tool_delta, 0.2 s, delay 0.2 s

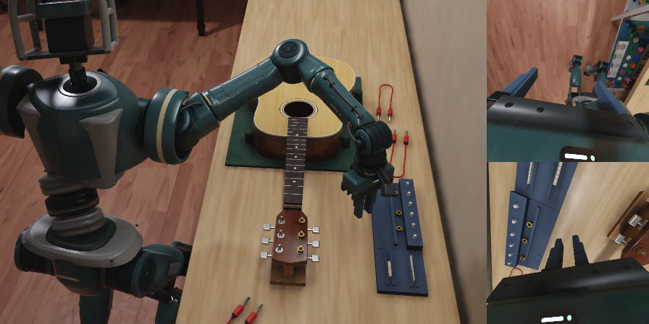R 252 1010 1016, 0 100 -1, -86 -1 -52, 19. L -590 775 1560, 0 100 0, 96 0 -28, 110. Base. Camera 1119, -2 65 76, 100 2 0

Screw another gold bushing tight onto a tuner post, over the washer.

R492414529500500434500 L500500500 B500500500
